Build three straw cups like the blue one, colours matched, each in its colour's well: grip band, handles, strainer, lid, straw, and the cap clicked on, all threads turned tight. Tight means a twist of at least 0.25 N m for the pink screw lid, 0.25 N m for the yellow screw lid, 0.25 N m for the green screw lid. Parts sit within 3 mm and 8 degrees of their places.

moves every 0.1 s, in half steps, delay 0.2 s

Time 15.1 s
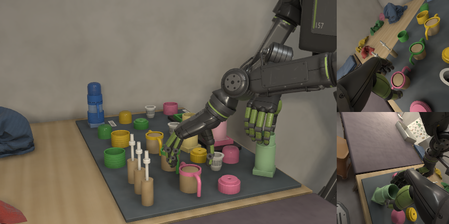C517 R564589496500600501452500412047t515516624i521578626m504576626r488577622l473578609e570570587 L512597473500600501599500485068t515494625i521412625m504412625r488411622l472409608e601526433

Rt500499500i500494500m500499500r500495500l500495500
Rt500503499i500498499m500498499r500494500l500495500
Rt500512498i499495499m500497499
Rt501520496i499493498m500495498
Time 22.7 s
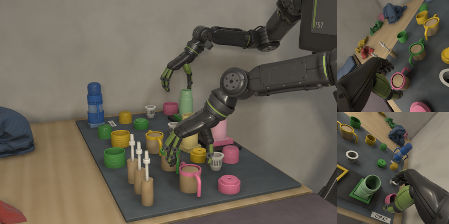C517 R508586626500600500405500469073t515503624i521591625m504590625r488591622l473592608e600542662 L512596474500600500599500484068t515494625i521411625m504412625r488411622l472409608e600526433

R480548544501494501500
R491538525
R499518510
R501504501
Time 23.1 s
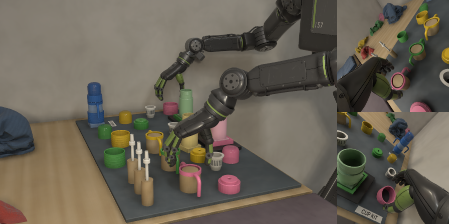C517 R502598638500600500406501465073t515503624i521591625m504590625r488591622l473592608e597542661 L512596474500600500599500484068t515494625i521411625m504412625r488411622l472409608e600526433

hold
hold
R500506500t500505500i500494500m500495500r500496500l500495501
R499516501
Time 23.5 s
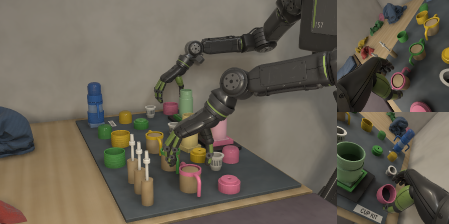C517 R502600639500600500406500465073t515503624i521591625m504590625r488591622l473592608e597543661 L512596473500600500599500484068t515494625i521411625m504412625r488411622l472409608e600526433

R500520503i500494500m500495500r500496500l500494501
R501518501t500504500i500494500m500495500r500496500l500495500
R503512500t500504500i500495500m500495500r500496500l500495500
Rt500504500i500495500m500495500r500495500l500496500
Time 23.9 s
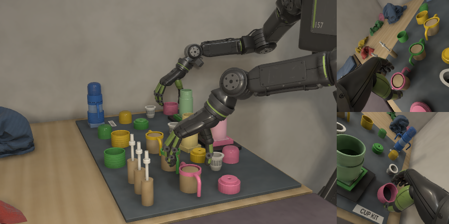C517 R501604640500600500406500465062t515507624i521584625m504585625r488586622l473586609e596544660 L512596473500600500599500484068t515494625i521411625m504412625r488411622l472409608e600526433

R501500499t500499500i500500501m500495500r500495500l500496500
Rt500499500m500495500r500495500l500496500
Rt500505500i500498500m499500500r500494500l500497500
R504498498t501516499i500492499m500499500l500498500
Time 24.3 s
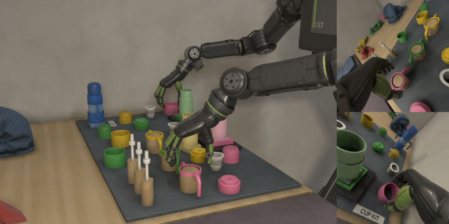C517 R501606640500600500406500465057t515508624i521581626m504579625r488580622l473580609e596545659 L512596473500600500599500484068t515494625i521411625m504412625r488411622l472409608e600526433

Rt501524497i500488498m500497499
Rt501524497i500488498m500494499
Rt501524496i499485498m500491498r500497500l500498500
Rl500497500
R503494500t502523496l500498500
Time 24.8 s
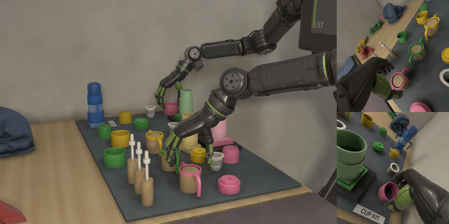C517 R501606640500600500406500465053t515512624i521580625m504580625r488575622l473577609e596545659 L512596473500600500599500484068t515494625i521411625m504412625r488411622l472409609e600526433

R503474500
R501448499
R501420499500498500500
R505400494500496500500
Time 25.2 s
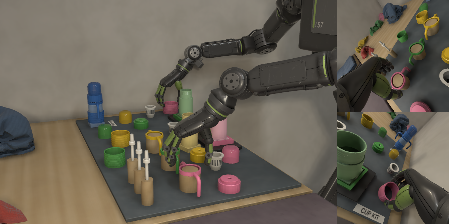C517 R501604640500600500406500465052t515513624i521580626m503580625r488572622l473575609e597544660 L512596474500600500599500484068t515494625i521411625m504412625r488411622l472409608e600526433

R513398477500490500500
R520408456500482500500
R529422435499476499500
R536434420499474499500
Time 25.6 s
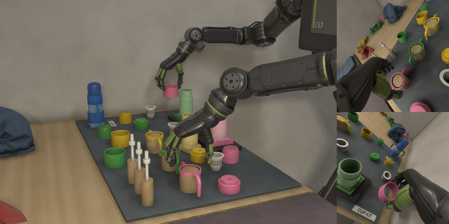C517 R502585638500600501408500461052t515513624i521580626m503580625r488572622l473575609e597537664 L512596474500600500599500484068t515494625i521411625m504412625r488411622l472409608e600526433

R540444410500472500500
R541454406500470500500
R543462404500468500500e472470507
R544466403500466500500
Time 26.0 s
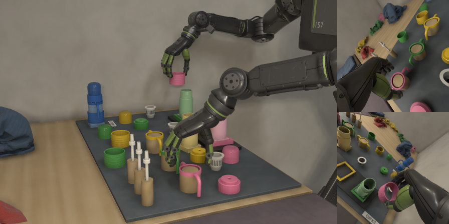C517 R509570621500600500417500444052t515513624i521580626m503580625r488572622l473575609e595533666 L512596473500600500599500484068t515494625i521411625m504412625r488411622l472409608e600526433

R545470401499466499500t500523496m501491498
R543474404499468499500
R534484426500476500500
R523490451500484500500
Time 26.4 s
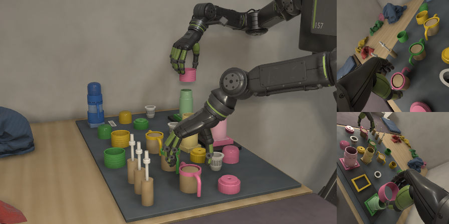C517 R518563600500600501434500425052t515513624i521580626m503580625r488572622l473575609e588526667 L512596473500600500599500484068t515494625i521411625m504412625r488411622l472409608e600526433

R518492459497486500500
R516494464497488500500e473452497
R518494465500490500500e480512490
R524494452500486500500e476582470
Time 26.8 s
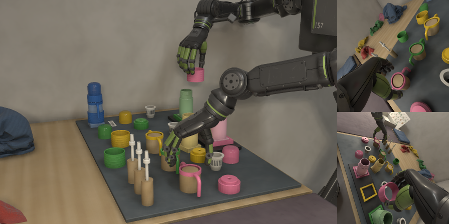C517 R524560585500600500447500415052t514513624i521580626m504580625r488572622l473575609e579512667 L512596473500600500599500484068t515494625i521411625m504412625r488411622l472409608e600526433

R531496432497478500500e463602451
R534498420500474500500e451590440
R539502409500474500500
R543512401500474500500
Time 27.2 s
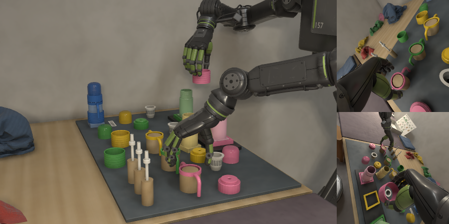C517 R528560576500600500457500410052t514513624i521580626m504580625r488572622l473575609e574525662 L512597474500600500599500484068t515494625i521411625m504412625r488411622l472409608e600526433

R540530407500474500500
R534542423499478501500
R523544453499484501500
R513538479500490500500
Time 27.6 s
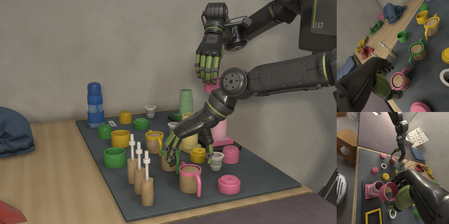C517 R536564555501600500476501403052t514513624i521580626m504580625r488572622l473575609e563541645 L512596473500600500599500484068t515494625i521411625m504412625r488411622l472409608e600526433

R507522495
hold
R500498500499500501500
hold
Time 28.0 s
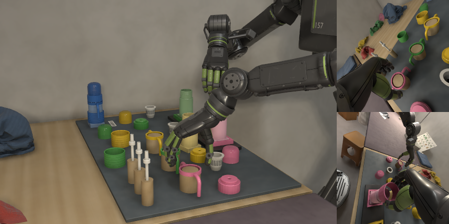C517 R539572548500600501484501401052t514513624i521580626m504580625r488572622l473575609e563547640 L512596473500600500599500484068t515494625i521411625m504412625r488411622l472409608e600526433

R501498501
R501500501
R503506500497500500500
R503518500
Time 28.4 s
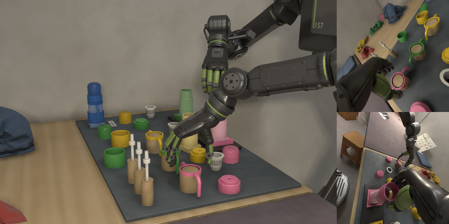C517 R539572548500600500484500401052t514513624i521580626m504580625r488572622l473575609e563547640 L512596473500600500599500484068t515494625i521411625m504412625r488411622l472409608e600526433

R501526501
R503530500
R503530500
R503528500
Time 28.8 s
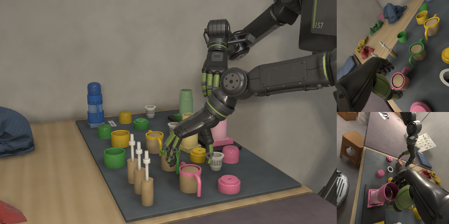C517 R539576548500600499484499401052t514513624i521580626m504580625r488572622l473575609e565548641 L512596473500600500599500484068t515494625i521411625m504412625r488411622l472409608e600526433

R503528500
R503534500
R503542500
R500548500
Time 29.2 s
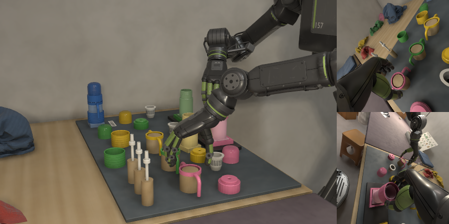C517 R539583548500600499484499401052t514513624i521580626m504580625r488572622l473575609e568550642 L512596473500600500599500484068t515494625i521411625m504412625r488411622l472409608e600526433

R503548500t502523496
R503538500
R503528500
R500518500
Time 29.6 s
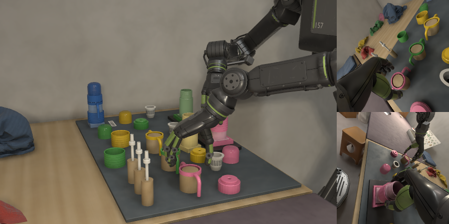C517 R539593548500600499484499401052t514513624i521580626m504580625r488572622l473575609e571552641 L512596473500600500599500484068t515494625i521411625m504412625r488411622l472409608e600526433

R501510501
R503504500
hold
hold
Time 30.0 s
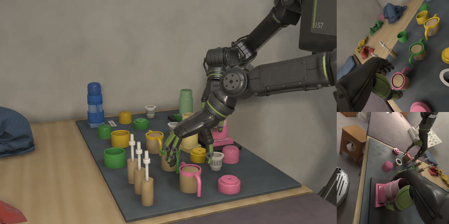C517 R539598548500600499484499401052t515513624i521580626m504580625r488572622l473575609e572554641 L512596473500600500599500484068t515494625i521411625m504412625r488411622l472409608e600526433

Rt502522497
Rt501511499i499493499m501496499
R501496501t500499500i500501500m500501500
R501494501t500498500i500502500m500502500r500503500l500503500
R503490500t500496500i500504500m500504500r500505500l500505500
R503474500t500493500i500508500m500508500r500514500l500513500
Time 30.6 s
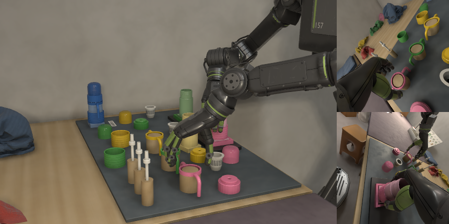C517 R539598548500600499484499401054t515511624i521581625m504580625r488572622l473575609e572554641 L512596473500600500599500484068t515494625i521411625m504412625r488411622l472409608e600526433

R503452500i500506500r500514500l500513499 L503498500
R501426499t500497500m500504500
R500406497
R490412494501508501500t500501500l500501500
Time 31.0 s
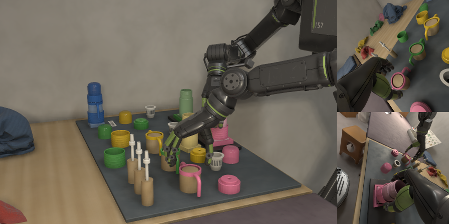C517 R539593549500600499484499401068t515505624i521588626m504588625r488585622l472588609e571552642 L512596473500600500599500484068t515494625i521411625m504412625r488411622l472409608e600526433

R475430489500516500500
R449458479500524500500e469510456
R427486470501530499500
R421514465501532499500
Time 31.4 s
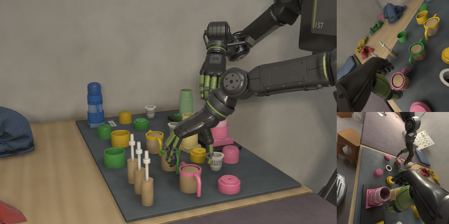C517 R536575547499600499478499402069t515505624i521588626m504589625r488589622l472591609e564548639 L512596473500600500599500484068t515494625i521411625m504412625r488411622l472409608e600526433

R429532469500528500500
R451538480501522501500
R474534490500514503500
R493520496
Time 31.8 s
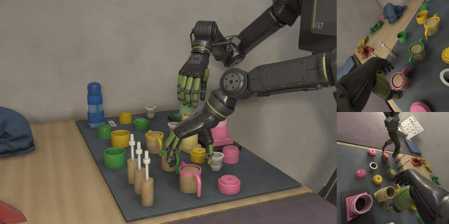C517 R520577540501600500457500410069t515505624i521588626m504589625r488589622l472591609e558552628 L512597473500600500599500484068t515494625i521411625m504412625r488411622l472409608e600526433

hold
hold
R503498500500500500500
R500500500t500505500i500496500m500495500r500496500l500495501
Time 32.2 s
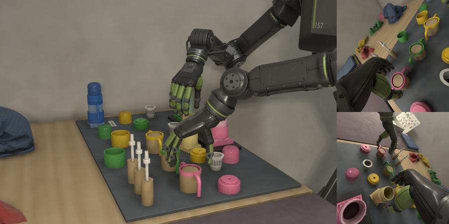C517 R516582539500600500452500412069t515505624i521588626m504589625r488589622l472591609e559554626 L512596473500600500599500484068t515494625i521411625m504412625r488411622l472409608e600526433

R500512500l500494501
R500526500i500496500m500495500r500496500l500495500
R500534500t500504500i500495500m500495500r500495500l500497500
R501532501t500504500m500495500l500497500
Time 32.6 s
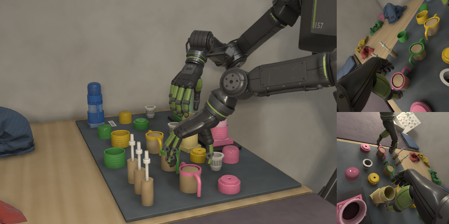C517 R516585539500600500452500413060t515510624i521585626m504584625r488585622l473584610e560555626 L512597473500600500599500484068t515494625i521411625m504412625r488411622l472409608e600526433

R501520501t500504500i500495500m500495500r500495499l500496500
R501508501t500504500i500495500m500495500r500495500
R503502500t500504500i500495500m500495500r500495500l500497500
Rt500504500i500495500m500495500r500495500l500496500
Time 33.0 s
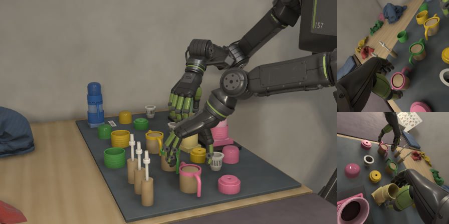C517 R515590539500600500452500413051t515514624i521579626m504578625r488580622l473580610e561556626 L512596473500600500599500484068t515494625i521411625m504412625r488411622l472409608e600526433

Rt500504500i500495500m500495500r500495500
Rt500504500i500494500m500495500r500495500l500496500
Ri500498500m500499500r500494500l500494500
Rt501512498i500495499m500499499
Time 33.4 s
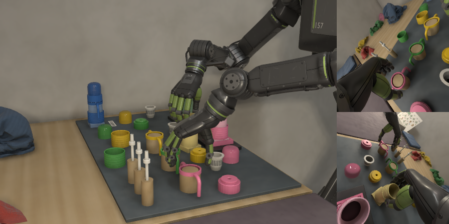C517 R516590539500600500452500413042t515516625i521574626m504573625r488573622l472576609e562557626 L512596473500600500599500484068t515494625i521411625m504412625r488411622l472409608e600526433

R503494500t501520496i500492498m500497499
R503478500500502500500t501521495i500490497m500495498
R501456501t501520496i499487497m500492498r500498500l500497500
R505432510500506500500t501513498i499490498m501493498
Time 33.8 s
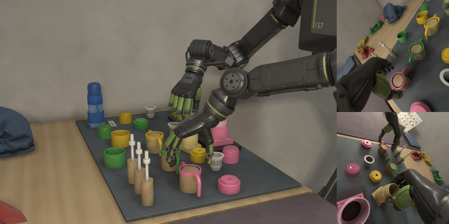C517 R516589539500600500451500413040t515519624i521574626m504574625r488568622l472571609e562557626 L512597473500600500599500484068t515494625i521411625m504412625r488411622l472409608e600526433

R508416521500510500500
R514420539500512500500t502516497i500489498
R520434558500514500500t502518496i500489498m500493498
R527462578500514500500t502521496i500488498m500492499
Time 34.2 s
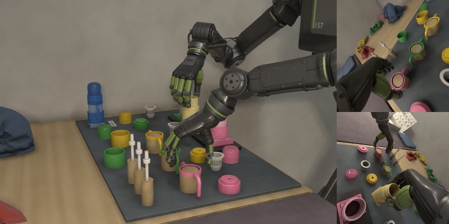C517 R517573544500600500445500416040t515519624i521573625m504573625r488567622l472568610e558551629 L512597473500600500599500484068t515494625i521411625m504412625r488411622l472409608e600526433

R529486590500514500500
R528510592501516499500m500492498
R528528589501516499500i499487497
R524542578500512500500e572458575
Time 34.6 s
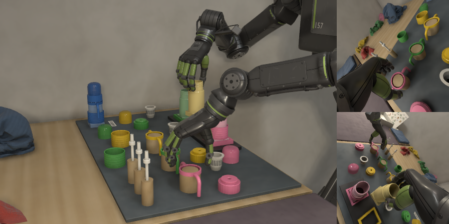C517 R522568560500600500437500422039t515519624i522574626m504574626r488566622l472568610e564546642 L512596473500600500599500484068t515494625i521411625m504412625r488411622l472409608e600526433

R521546567500510500500e566462559
R515542546501508501500t501517497i499489498m501493498
R510534525503504500500t501514497i499491498m501494498
R506518511501502499500
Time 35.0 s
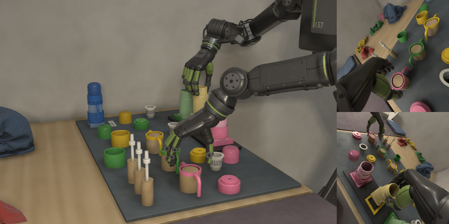C517 R527579577500600500430500429040t515519625i521573625m504573626r488566622l472568610e582536660 L512596474500600500599500484068t515494625i521411625m504412625r488411622l472409608e600526433

R503504503m500494498
hold
hold
R503504500503502503500
R501508499503504505500
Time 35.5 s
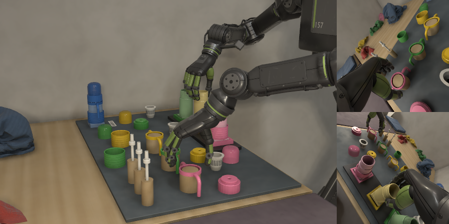C517 R527581579500600500429500429040t515518624i521573625m504573625r488566622l472568610e583536661 L512597473500600500599500484068t515494625i521411625m504412625r488411622l472409608e600526433

R501512499
R503516500
R503516500
R503512497
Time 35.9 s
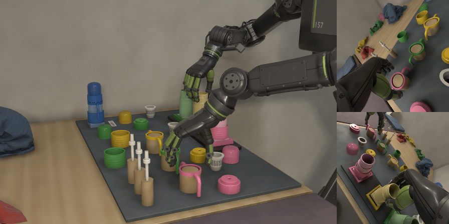C517 R527583579498600502428500431040t515518624i521573625m504573625r488566622l472568610e584538660 L512596473500600500599500484068t515494625i521411625m504412625r488411622l472409608e600526433

R501508499
R503506500
hold
hold
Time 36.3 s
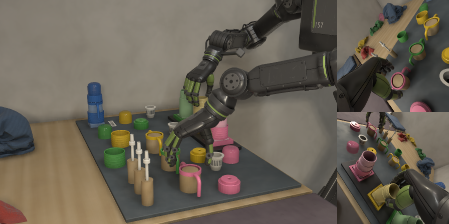C517 R527587579498600502428500431040t515518624i521573625m504573625r488566622l472568610e585539660 L512596473500600500599500484068t515494625i521411625m504412625r488411622l472409608e600526433

Rt501512498i500493499m500496499 L500508500t500496500i500505500m500505500r500505500l500506501
R501496499t500504500i500498500m500498500 L499518501l500507501
Rt500499500i500501500m500501500r500501500l500501500 L500522503i500505500m500505500r500505500l500506500
R503492500t500497500i500503500m500503500r500504500l500504500 L500520500t500497500i500505500m500505500r500505500l500504500
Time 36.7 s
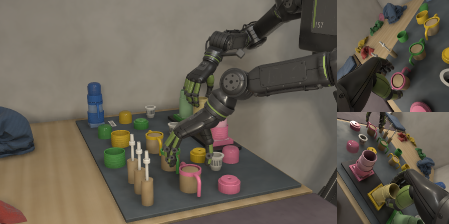C517 R527587579498600502428500431040t515518624i521573625m504573625r488566622l472568610e585539660 L511597473500600500599500484066t515494625i521413625m504413625r488412622l472411609e600526434

R503476500t500495500i500505500m500505500r500506500l500506500 L501512499t500497500i500505500m500505500r500505500l500504500
R503460500t500493500i500508500m500508500r500512500l501513500 L503506500t500497500i500505500m500505500r500505500l500505500
R503454500t500496500i500506500r500512500 Lt500496500i500505500m500505500r500505500
R503458500i500503500r500509500l500508499 Lt500496500i500505500m500505500r500505500l500504500
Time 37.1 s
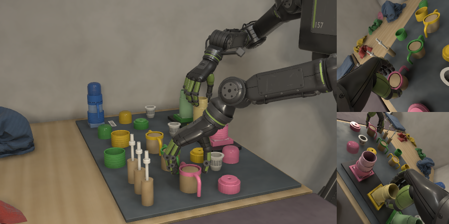C517 R527585579498600502428500431047t515515624i521576625m504576626r488570622l472572610e585538660 L511602474500600500599500484055t515489625i521420625m504420625r488419622l472418609e599529435

R501474499l500504499 Lt500499500i500501500m500501500r500505500l500504500
R503490497t500501500 Lt500492499i500503499m500501499
Rl500501500 Lt500485498i500506499m500502499
R503498500 Lt501482498i500508499m500504499
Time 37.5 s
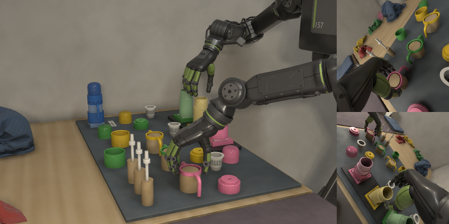C517 R527577579498600502428500431057t515511624i521582625m504582626r488582622l473583609e582535661 L511602474500600500599500484051t515489625i521423625m504424626r488425622l472424609e599529435

R499496499t500494500i500506500m500505500r500506500l500505500 L501494499i500509499m500505499
R485490492t500491500i500508500m500508500r500509500 L503474500t501483498i499512499m500508499r500503500l500502500
R466486484500502500500t500493500i500507500r500507500 L504450504
R439490472 L511430523
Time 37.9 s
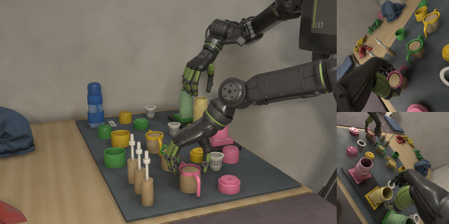C517 R527577578498600502428500431058t515511625i521583626m504584626r488584622l473586609e582535661 L511602474500600500599500484049t515486624i521422625m504422625r488427622l472425609e599529435

R417500464500502500500l500501500 L518418546
R407510457499502499500 L525422565
R405514456l500502499 L530432580
R407518457499502501500 L535442590
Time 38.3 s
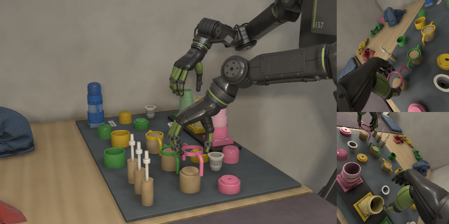C517 R514576573499600502427500431072t515504624i521590626m504590626r488591622l473590609e572542652 L513588479500600500599500484048t515486625i521423626m504423626r488430622l472427609e599523433

R408522459499504501500 L537450594
R408526459 L535458599
R407530460 L535466599
R409536461499502501500 L535470599
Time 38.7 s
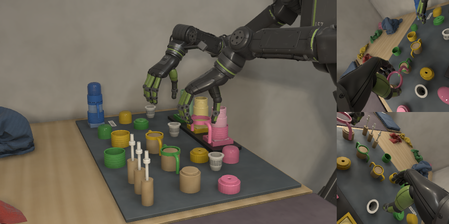C517 R490582562500600501426501433072t515503624i521590626m504590626r488591622l473589609e557549630 L521574501500600500599500484048t515486625i521423626m504424626r488430622l472427609e592519438

R413540462499504501500 L537476600
R419546465 L538482601
R429552469500504503500 L540488603
R452548479 L539496604
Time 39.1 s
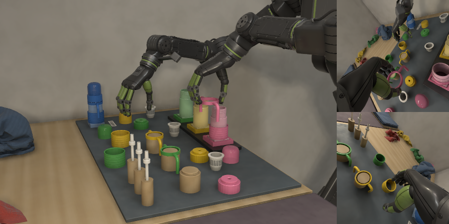C517 R473589555501600500425501433072t515503624i521590626m504590626r488591622l473589609e549548616 L527569520500600500599500484048t515486625i521423626m504424626r488430622l472427609e585519446

R477540490 L535508596
R493524499 L528526573
L520542547
L511548521e503534524
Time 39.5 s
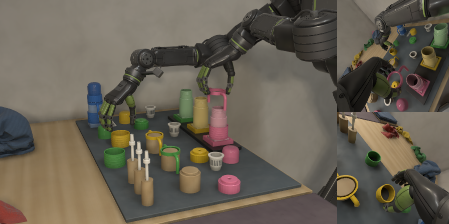C517 R461600549501600501425501434072t515503624i521590626m504590626r488591622l473589609e544546602 L535569543500600500599500484048t515486625i521423626m504424626r488430622l472427609e576521463

L504542504e508532509
L501526496
hold
L501498499500498500500
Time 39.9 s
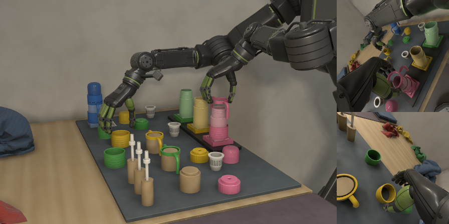C517 R461601550500600500424500434072t515503624i521590626m504590626r488591622l473589609e544546602 L537578550500600500599500484048t515486625i521423626m504424626r488430622l472427609e576527469

hold
hold
L503500500501502501500
L504504501
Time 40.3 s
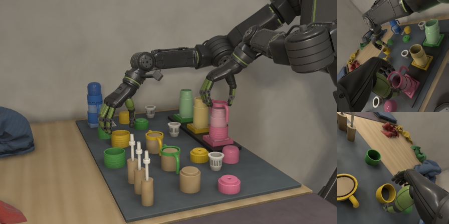C517 R461601550500600500424500435072t515503624i521590626m504590626r488591622l473589609e544546602 L537580549500600500599500485048t515486625i521423626m504424626r488430622l472427609e576528469

L504512498503502500500
L504516498
L503520497500500500500
L503522500
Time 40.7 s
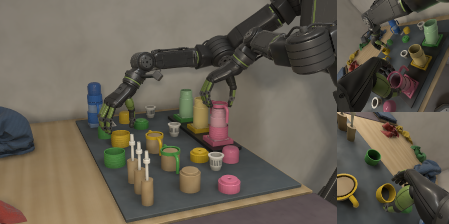C517 R461601550500600500424500435072t515503624i521590626m504590626r488591622l473589609e544546602 L537581550500600501599500484048t515486625i521423626m504424626r488430622l472427609e577529468

L501522501
L503520500
L504514498
L501508499
